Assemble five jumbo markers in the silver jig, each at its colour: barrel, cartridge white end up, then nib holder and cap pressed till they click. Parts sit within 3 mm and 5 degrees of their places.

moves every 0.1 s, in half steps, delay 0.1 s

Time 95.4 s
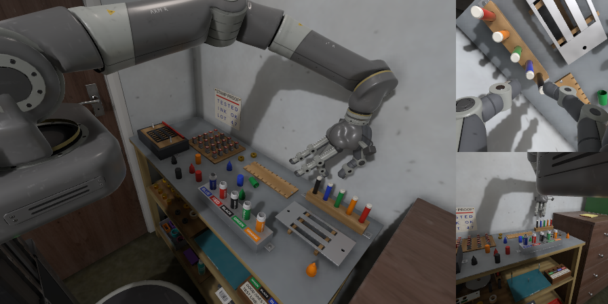C533 R585606388496600500400496500030t500472676i530625657m500526678r470625657e496504393

hold
hold
hold
hold
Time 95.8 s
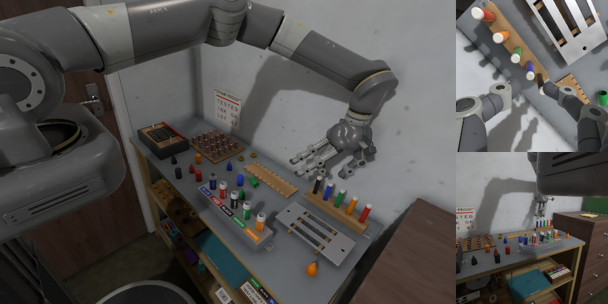C533 R586606388495600500400495500030t500472676i530625657m500526678r470625657e496504393

hold
R501512502t500503500m500497500
R503524500t500504499i500499501m500494499r500499501
R502530499t500503500i500500499m500498500r500499500
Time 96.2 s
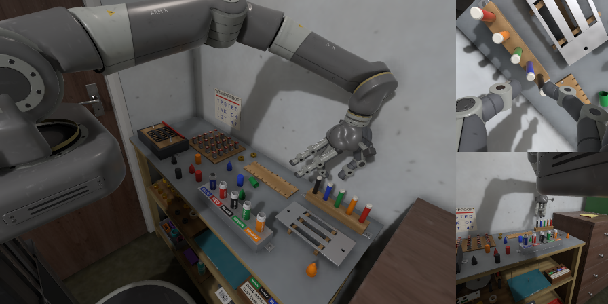C533 R586608388495600500400495500028t500473676i530625657m500525678r470625657e496504392

R502530499t500504499i500499501m500494498r500499501
R500528500t500509497i500496503m500486495r500496503
R500522500t500501500i500502498m500497500r500502498
R500516500t500498501i500503497m500505502r500503497
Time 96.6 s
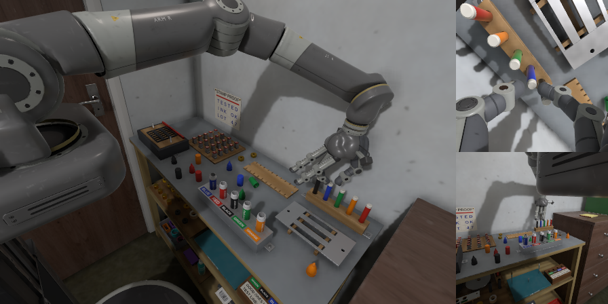C533 R586615388495600500400495500011t500480674i530621660m500514675r470621660e498509392

R500510500
Rm500506502
R498502501
hold
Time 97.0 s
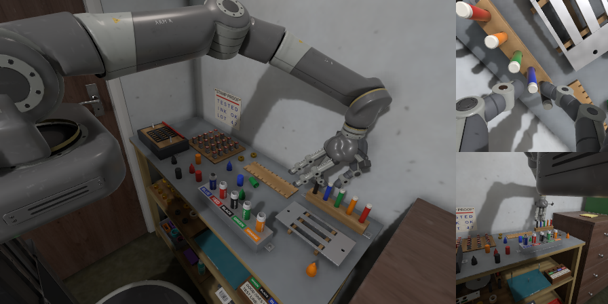C533 R586617388495600500400495500023t500476675i530624657m500522678r470624657e498510392

hold
hold
Rt500503500m500496500
Rt500504500m500495500
Rm500495500
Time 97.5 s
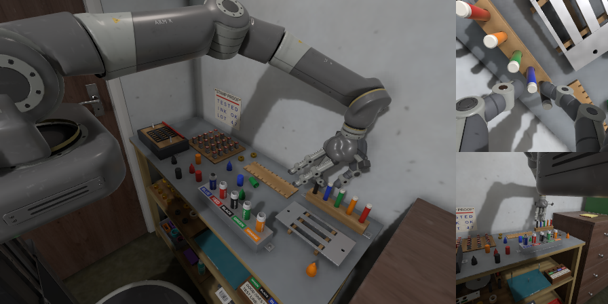C533 R586617388495600500400495500019t500478675i530625657m500520678r470624657e498510392

Rt500504501m500495500
Rt500504501m500495500
Rt500504500m500495500
Rt500501499m500498499
Rt500506497i500497503m500489495r500497503
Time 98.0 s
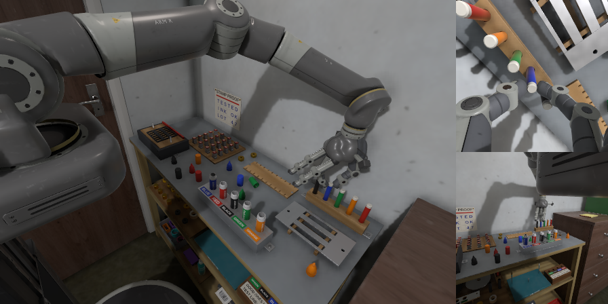C533 R586617388496600500400496500012t500481676i530625657m500516679r470624657e498510392

Rt500512495i500493506m500481491r500493506
Rt500516493m500476488
R500496500i500492506m500477489r500492506
R500482500i500492506m500477489r500492506
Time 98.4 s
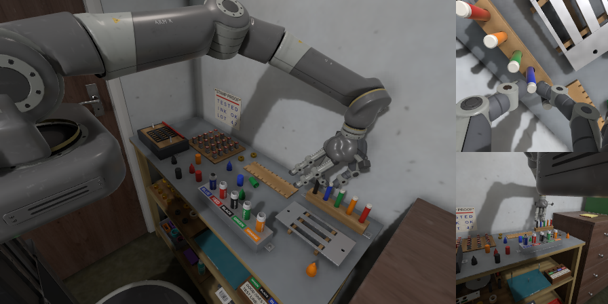C533 R586617388495600500400495500009t500482675i530618662m500514677r470618662e498510392

R500466500t500515494i500492506r500492506
R493446500i500492505r500492505
R480434500i500492505r500492505
R446442505i500492505r500492505
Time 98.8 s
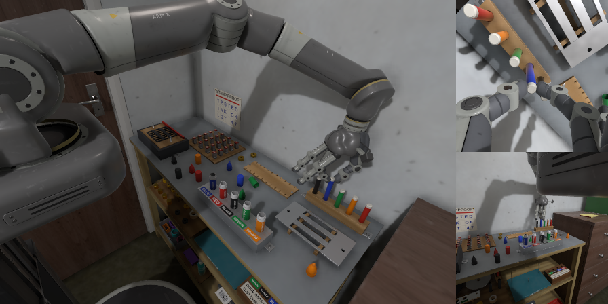C533 R585610388496600500400496500009t500482675i530610668m500514677r470610668e496505393

R413462511i500492505r500492505
R398474514i500492504r500492504
R397480513
R397484513
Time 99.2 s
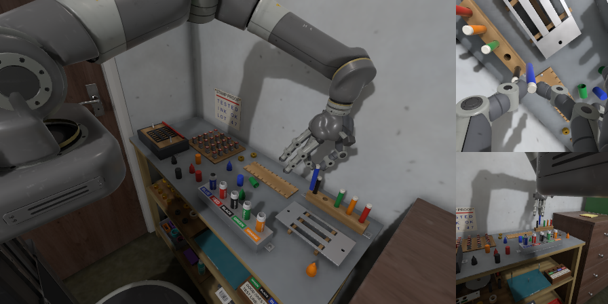C533 R566599390496600501400496500009t500483675i530599674m500514677r470599674e477489404

R397484513i500496501r500496501e414460535
R397484513e413464531
R394486512
R397486513
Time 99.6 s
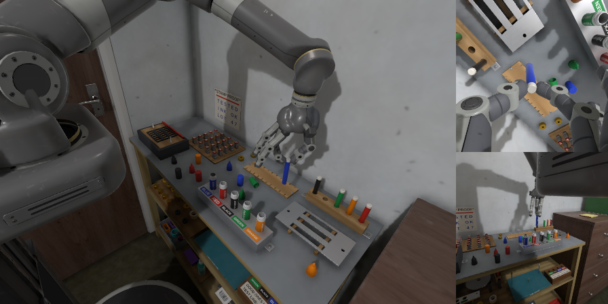C533 R546596393496600500400496500009t500483675i530595676m500514677r470595676e462482410

R397488513
R397488513
R395490514
R397490513e408470497
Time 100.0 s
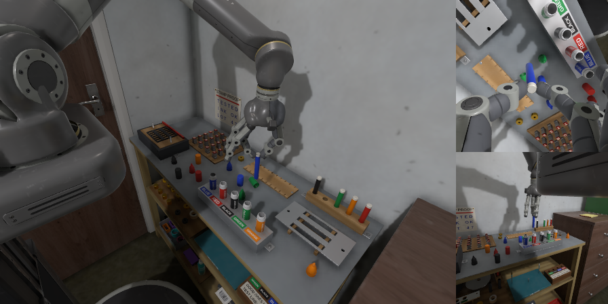C533 R520593396496600500400496500009t500483675i530594676m500514677r470594676e437470411

R398490511e408474491
R404492512
R417494510
R438498507
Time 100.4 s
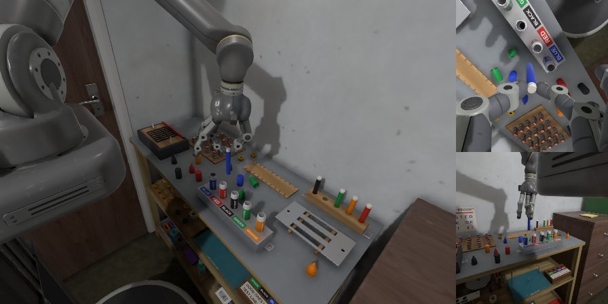C533 R500591398496600500400496500009t500483675i530594676m500514677r470594676e422466409

R459502506
R482502503
hold
hold
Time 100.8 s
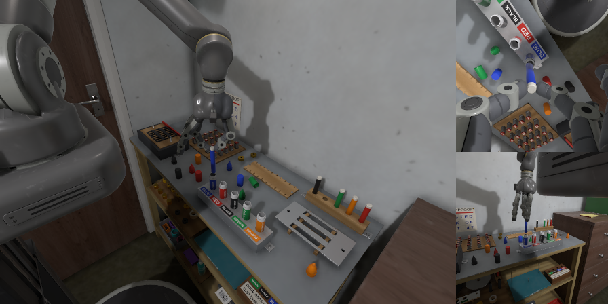C533 R490591399496600500400496500009t500483675i530594676m500514677r470594676e414463407

R500504500501500504500t500518492i500501500m500472486r500502500
R500510500502500506500t500528486i500502499m500458475
R502512499t500531483i500501500m500455471
R502512499r500499500
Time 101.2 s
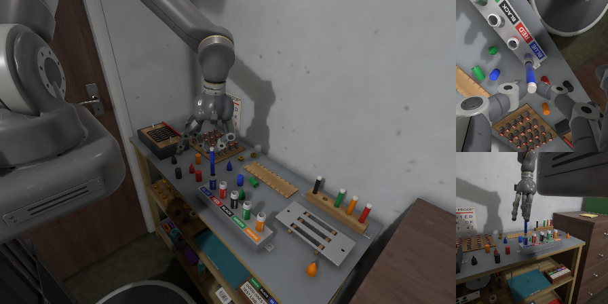C533 R490592399493600501400493500008t500483675i530595675m500514677r470596676e417464408

R500510500i500499501
R500510500
hold
hold
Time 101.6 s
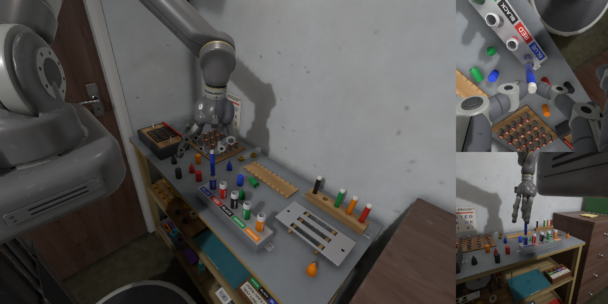C533 R490595399493600501400493500007t500484675i530595676m500514677r470595676e418465408

hold
R500506500
R500514500
R500530500
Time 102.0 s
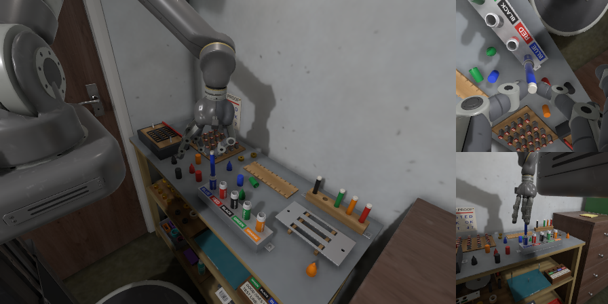C533 R490596399493600501400493500007t500484674i530595676m500514677r470595676e418465409

R500544500
R500554500e515540526
R500560500
R499562498
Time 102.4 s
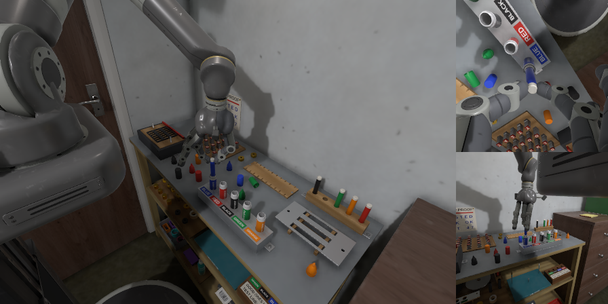C533 R490605399493600501400493500007t500484674i530595676m500514677r470595676e422472413

R499560498
R500552500
R500542500
R499530498
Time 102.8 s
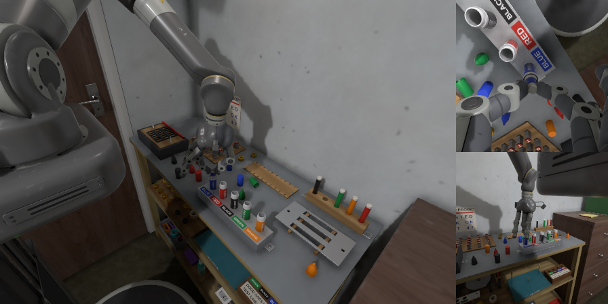C533 R490615399493600501400493500007t500484674i530595676m500514677r470595676e425478417

R499522498
R500518500
R499520498
R499520498
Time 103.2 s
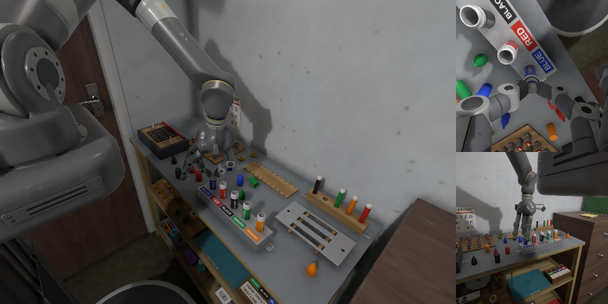C533 R490616399493600501400493500007t500484674i530595676m500515677r470595676e426479417

R497522500
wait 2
R497512500t500515493m500474488
R497504500t500499500m500499500
R499504498t500499500m500501500
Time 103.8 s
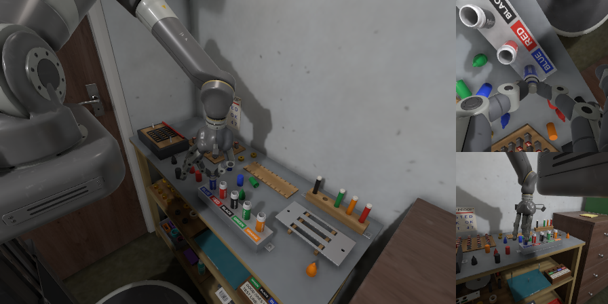C533 R490616399493600501400493500008t500484674i530595676m500515677r470595676e426479417

R499504498t500498500m500502500
Rt500497500m500503500
hold
Rt500497500m500502500
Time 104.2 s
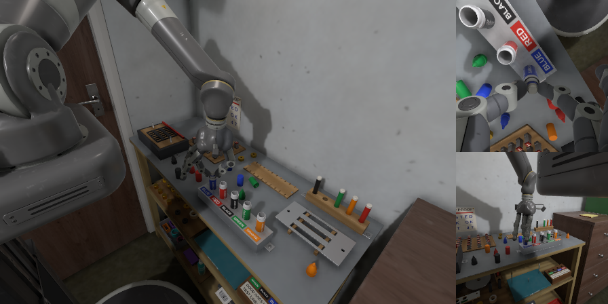C533 R490616399493600501400493500015t500480674i530595676m500519677r470595676e426479417

hold
hold
R500496500
R500480500t500501500e488492497
R504464499t500500501i500511494m500502500r500511495
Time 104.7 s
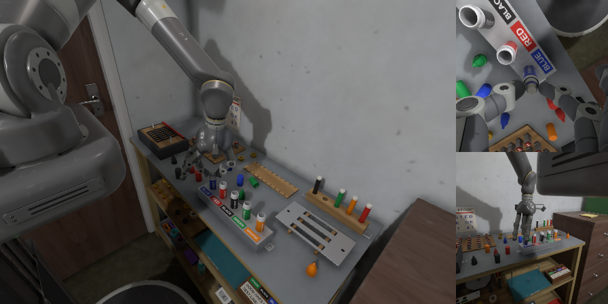C533 R490615399493600501400493500018t500479674i530595676m500520677r470595676e425478417

R524458492t500498501i500517491r500520489
R549460486500498500500i500517490r500520488
R574474479t500497501i500516489m500502501r500516489
R590488473500496500500i500514489r500512491
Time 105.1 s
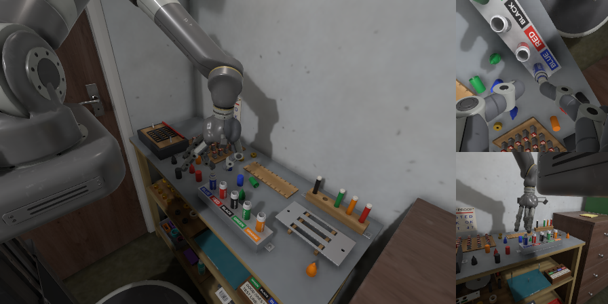C533 R497607397493600501400493499021t500477675i530611668m500521677r470614666e427475415

R597494469499496498500i500511491r500508493
R597496469499496498500i500507494r500505496e577530499
R596496471e576528495
R597498472499496498500i500502499r500504496e577528489
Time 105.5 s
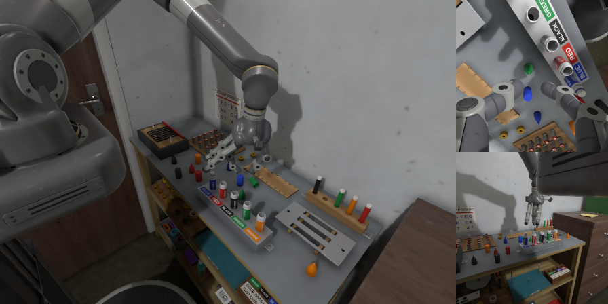C533 R519605390493600500400493496023t500476676i530623658m500523678r470622660e444479415

R598498471500494497500r500502498e576528485
R596498471
R596498471500496497500r500503497
R596500471
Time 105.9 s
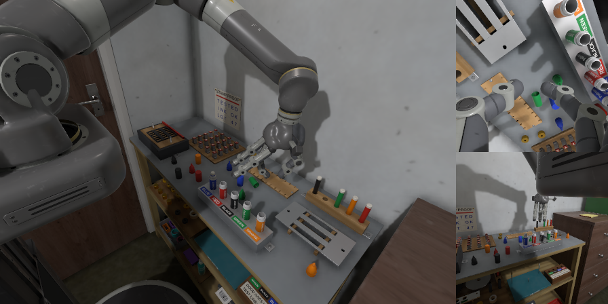C533 R541605384494600500400494493024t500476676i530625657m500523678r470622659e462485411

R596502471502496499500
R596502471502494499500
R597500469500496497500
R596502471500496497500
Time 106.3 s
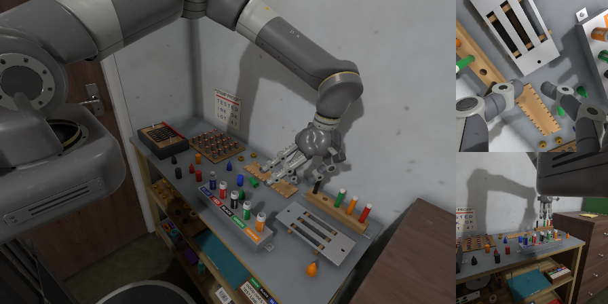C533 R565605377494600500401494489024t500476676i530625657m500523678r470622659e484493401

R597504472500496497500
R597504472500496497500
R596506471500496497500
R593508470500496497500
